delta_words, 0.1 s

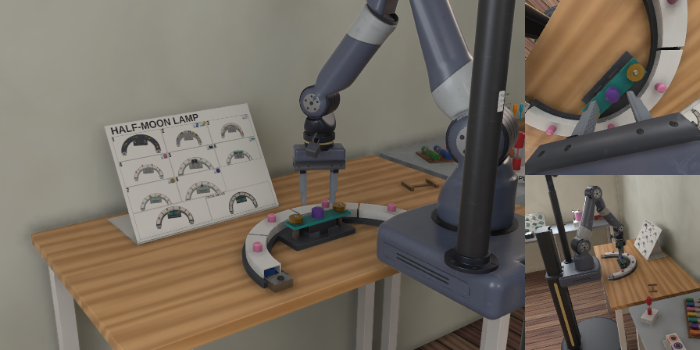R 117 516 1350, 0 100 0, -100 0 -6, 54. Base. Camera 612, 0 32 95, 100 1 0

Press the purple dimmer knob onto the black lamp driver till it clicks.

R right 1 up 41 near 2 open 7 B500500500
